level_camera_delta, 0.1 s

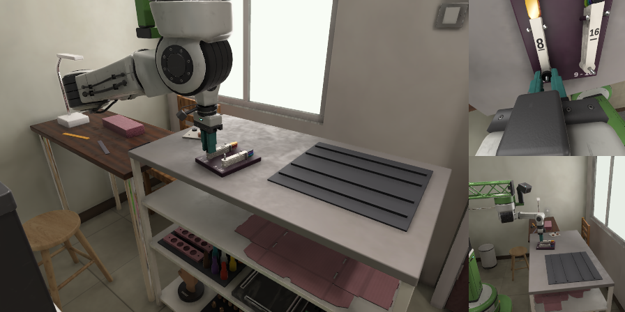R -91 418 926, 0 100 1, 66 0 -75, 20. Base. Camera 1321, -1 44 90, 100 1 0

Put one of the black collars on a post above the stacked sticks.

R500500500500500500515 B500500500
